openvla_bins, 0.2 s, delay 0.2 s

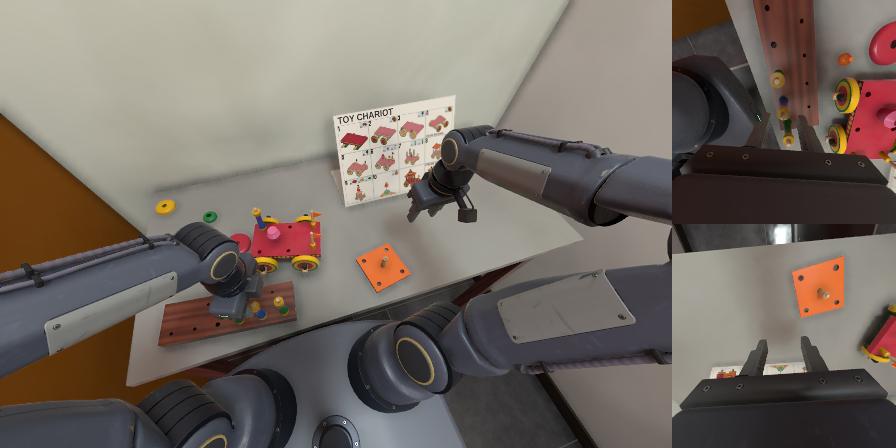R 211 -24 619, -5 46 89, -95 25 -18, 47. L -182 165 535, 0 56 83, 6 -83 56, 39. Base. Camera 669, 0 -57 -82

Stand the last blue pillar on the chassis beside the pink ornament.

128 128 128 128 128 128 110 128 134 137 128 128 128 89 128 128 128
